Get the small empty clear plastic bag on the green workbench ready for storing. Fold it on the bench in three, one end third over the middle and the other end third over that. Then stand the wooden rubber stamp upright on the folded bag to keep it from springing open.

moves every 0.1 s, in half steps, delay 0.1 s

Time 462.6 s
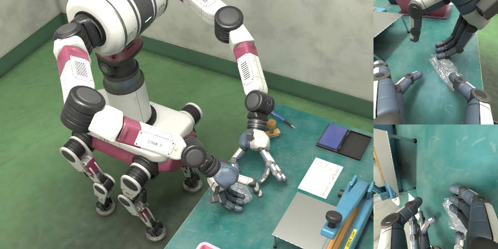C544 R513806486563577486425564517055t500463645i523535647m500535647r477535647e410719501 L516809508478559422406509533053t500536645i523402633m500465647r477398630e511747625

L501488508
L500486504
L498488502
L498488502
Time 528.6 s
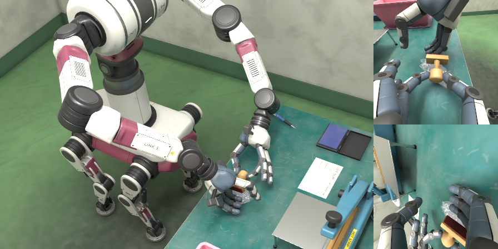C544 R511806483563577486425564517055t500463645i523535647m500536646r477535647e408718500 L512805510461553424416514553022t500522644i523422645m500482646r477420645e510745624

L500500502
L500498502
L502494502
L504494502
L502494504
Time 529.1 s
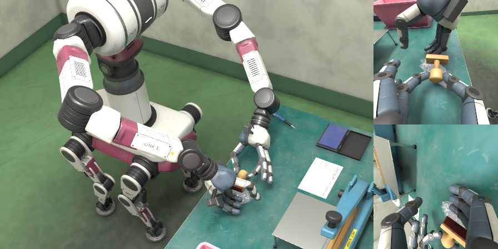C544 R511806483563577486425564517055t500463645i523535647m500536646r477535647e408718500 L512805510461553424416514553022t500522644i523422645m500482646r477420645e511744624

L502492504
L502492502
L502492502
L502494502
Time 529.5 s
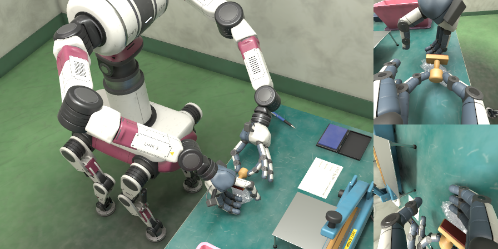C544 R511805483563577486425564517055t500463645i523535647m500536646r477535647e408718500 L513803511461553424416514553022t500522644i523422645m500482646r477420645e512743625

L504494504
L502494504
L502492502
L502494502
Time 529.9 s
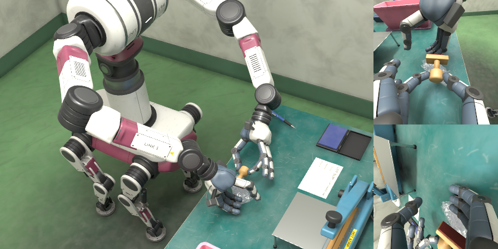C544 R511806483563577486425564517055t500463645i523535647m500536646r477535647e408718500 L513802512461553424416514553022t500522644i523422645m500482646r477420645e514742626

hold
L500498502
hold
hold
